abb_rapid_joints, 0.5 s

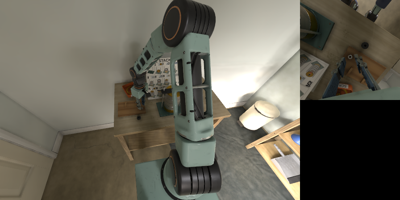R joints 6 38 23 109 -24 38 -14, 485 97 60, 0 0 -100, -71 70 0, 35. Torso joints 340. Base. Head -10 50. Camera -4 122 692, 63 -11 -77, -17 -98 0
MoveAbsJ [6.3,37.8,23.1,109.4,-23.6,37.6,-13.9], vmax, fine, tool0;
g_MoveTo 35.0;
Set_torso [339.8];
Set_base [0.0,0.0,0.0];
Set_head [-10.0,50.0];

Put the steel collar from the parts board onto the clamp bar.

MoveAbsJ [5.2,40.1,21.6,109.7,-24.9,34.8,-13.0], vmax, fine, tool0;
Set_base [-0.1,0.0,0.0];
